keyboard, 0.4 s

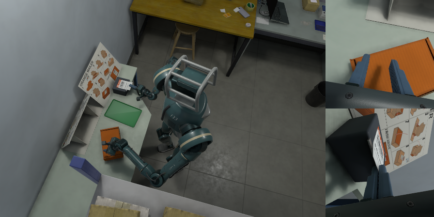R -170 1591 965, -84 16 51, -16 -99 4, 0. L -300 1537 440, -59 79 14, 27 3 96, 36. Base. Camera 1671, 5 90 44, 100 -5 0

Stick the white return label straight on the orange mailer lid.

R> a2 r8 x1
